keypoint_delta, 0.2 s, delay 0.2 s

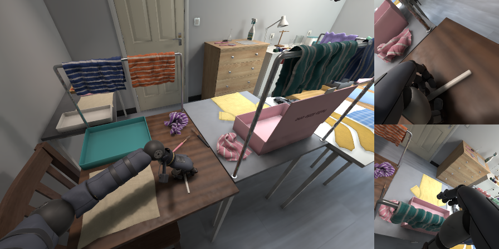R 324 -19 354, 0 100 0, -16 0 99, 96, tips 15 -12 123, 21 106 124, 4 106 125, -13 107 122, -28 104 102. L -11 593 349, 0 100 0, -97 0 -23, 11, tips 17 -29 106, 18 -66 108, 6 -43 75, -10 -40 66, -21 -39 60. Base. Head -9 40. Camera 1371, 0 64 77, 100 0 0

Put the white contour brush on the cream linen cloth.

L500504500496499500505499502t500501500i500500500m500500500r500500500l500500500 B500500500
